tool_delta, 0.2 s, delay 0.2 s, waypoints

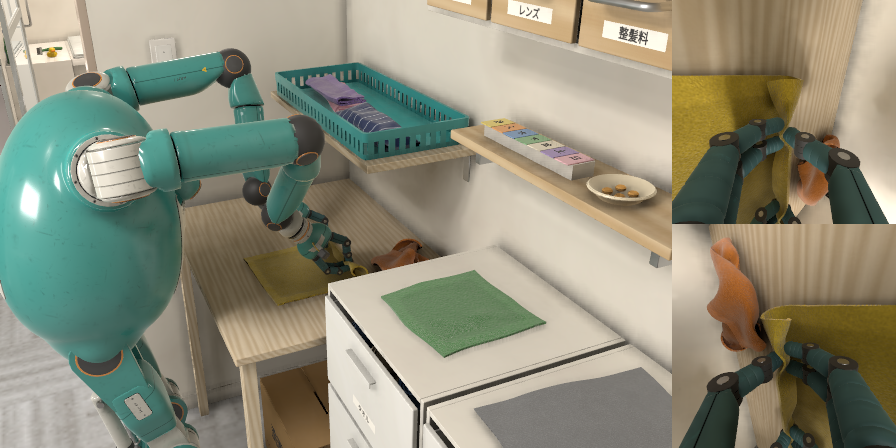R 2 828 1499, 64 70 30, -65 71 -27, 0, tips 0 -9 145, 12 8 145, -12 8 145. L -53 829 1623, 66 71 25, 65 -70 28, 0, tips 0 8 144, 12 -8 145, -12 -7 145. Base. Camera 868, -1 43 90, 100 3 0

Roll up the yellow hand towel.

R500499500500500500499t500513494i500492496m500490496 L500500500500500500500t500487493i500508496m500508497 B501500500
